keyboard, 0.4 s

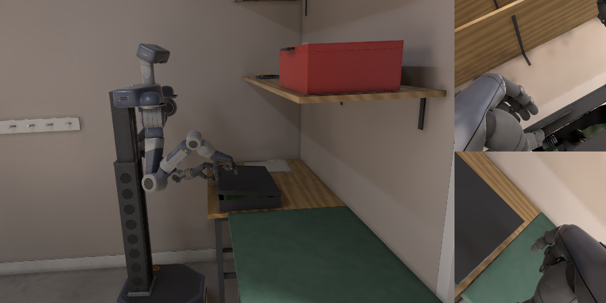R -23 508 1559, 16 99 6, 94 -17 31, 54, tips 15 -1 124, 15 94 125, 6 43 74, -10 40 66, -21 39 59. L -92 603 1851, 87 39 -29, -38 92 8, 21, tips 15 -29 124, 21 -65 125, 4 -64 126, -12 -65 122, -28 -67 109. Base. Camera 721, -1 25 97, 100 4 0

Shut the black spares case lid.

L> a1 f14 i1 q1 l2 x3 thumb 0 -1 0
